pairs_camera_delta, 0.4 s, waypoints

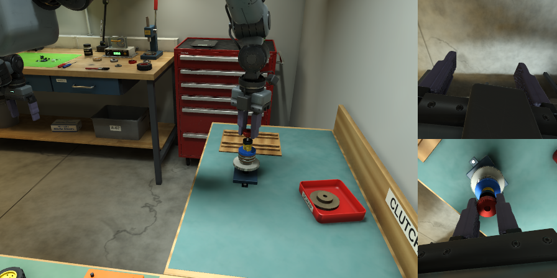R 110 -21 863, -1 89 46, 80 28 -53, 29. L -736 -95 1245, 0 89 46, 95 14 -27, 94. Base. Camera 522, 0 -89 -46

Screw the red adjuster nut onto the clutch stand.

R: position x=+1 y=+8 z=+4 grip=-29 | L: position x=+0 y=+0 z=+0 | base forward=+0 left=+0 turn_left=+0.0
